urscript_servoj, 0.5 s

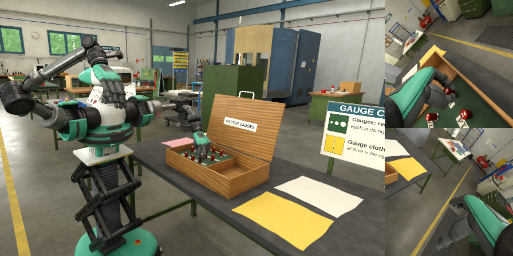R joints 143 52 -88 96 -84 98 -135, 470 -210 441, 0 0 -100, 100 0 0, 96, tips 15 -12 123, 21 106 124, 4 106 125, -13 107 122, -28 104 102. L joints 125 83 -120 123 78 -48 20, 483 265 104, 4 -2 -100, -91 41 -4, 8, tips 14 -33 123, 23 -53 125, 6 -59 125, -10 -43 56, -22 -42 51. Torso joints 226. Base. Camera 1242 -667 573, -64 73 -25, 75 66 3
servoj([2.5030, 0.9092, -1.5313, 1.6839, -1.4670, 1.7102, -2.3579]) # right
rq_move(0) # right
set_thumb([0.015, -0.012, 0.123]) # right
set_index([0.021, 0.106, 0.124]) # right
set_middle([0.004, 0.106, 0.125]) # right
set_ring([-0.013, 0.107, 0.122]) # right
set_little([-0.028, 0.104, 0.102]) # right
servoj([2.1870, 1.4487, -2.0867, 2.1445, 1.3681, -0.8383, 0.3518]) # left
rq_move(233) # left
set_thumb([0.014, -0.033, 0.123]) # left
set_index([0.023, -0.053, 0.125]) # left
set_middle([0.006, -0.059, 0.125]) # left
set_ring([-0.010, -0.043, 0.056]) # left
set_little([-0.022, -0.042, 0.051]) # left
set_torso([0.226])
set_base([0.000, 0.000, 0.0000])

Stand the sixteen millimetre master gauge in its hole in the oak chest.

servoj([2.1756, 1.4474, -2.0914, 2.1431, 1.3562, -0.8259, 0.3557]) # left
rq_move(255) # left
set_thumb([0.015, -0.046, 0.119]) # left
set_index([0.022, -0.049, 0.123]) # left
set_middle([0.006, -0.049, 0.120]) # left
set_little([-0.022, -0.041, 0.051]) # left
